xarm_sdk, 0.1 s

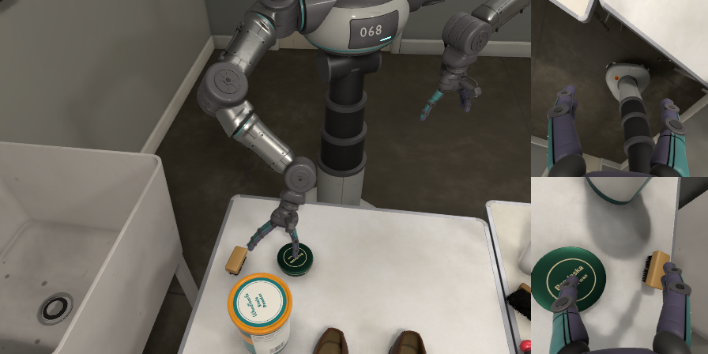R 381 -321 53, 31 -47 -83, -23 -88 41, 83, tips 0 -50 96, 8 50 97, -8 49 97. L 276 97 220, 0 0 -100, 0 -100 0, 83, tips 0 50 96, 8 -49 97, -8 -49 97. Camera 868 -416 766, -69 13 -71, 27 96 -8
right.set_servo_cartesian([380.5, -321.1, 53.1, 153.3, -22.6, -3.7])
right.set_gripper_position(850)
right.move_thumb(0.0, -49.8, 95.8)
right.move_index(7.6, 49.6, 96.8)
right.move_middle(-7.6, 49.3, 97.1)
left.set_servo_cartesian([275.8, 97.2, 220.0, -180.0, 0.0, 0.0])
left.set_gripper_position(850)
left.move_thumb(0.0, 50.0, 96.0)
left.move_index(7.6, -49.3, 96.7)
left.move_middle(-7.6, -49.3, 96.7)

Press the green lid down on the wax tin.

right.set_servo_cartesian([380.5, -321.1, 45.8, 153.3, -22.6, -3.6])
right.move_thumb(0.0, -49.0, 96.2)
right.move_index(7.6, 50.1, 96.9)
left.set_servo_cartesian([275.6, 97.3, 220.1, -180.0, 0.0, 0.0])
